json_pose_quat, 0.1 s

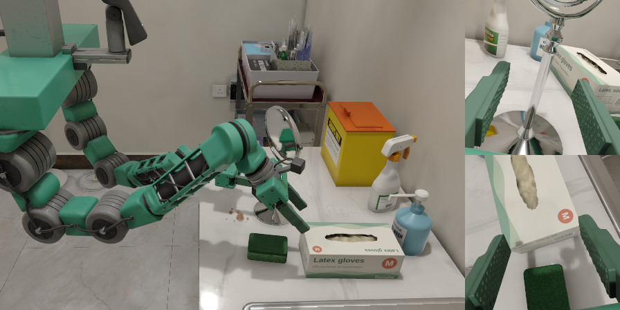R 645 -382 1049, 66 -10 -74, -14 -99 0, 70. L 604 -181 1021, 94 -34 0, -34 -94 0, 63. Base. Camera 416 -1122 1647, 8 86 -51, 100 -7 4
{"right": {"position": [0.645, -0.382, 1.049], "rotation": [0.027, 0.931, -0.067, 0.359], "gripper": 0.070}, "left": {"position": [0.604, -0.181, 1.021], "rotation": [0.124, 0.697, -0.121, 0.696], "gripper": 0.063}, "base": [0.000, 0.000, 0.000]}

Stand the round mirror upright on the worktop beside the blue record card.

{"left": {"position": [0.562, -0.166, 1.027], "gripper": 0.070}}
